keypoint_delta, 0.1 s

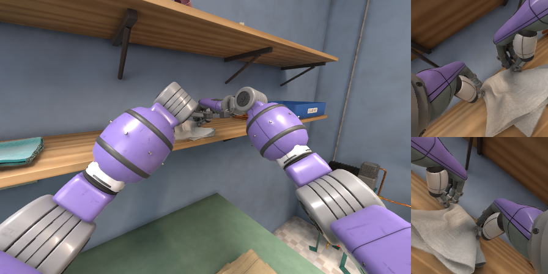R -24 106 600, -41 77 49, -55 -64 54, 0, tips 16 45 122, 21 59 125, 4 59 124, -12 55 122. L -118 105 546, -23 77 60, 24 64 -73, 0, tips 17 -46 122, 20 -60 126, 4 -50 122, -12 -50 121. Base. Head -8 15. Camera 637, 0 26 97, 100 0 0

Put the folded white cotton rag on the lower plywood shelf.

R491501515500500500500500500t502514494i499487495m500496498r500501500 L492501515500500500500500500t501486494i499516495m500500500r500500500 B500500500
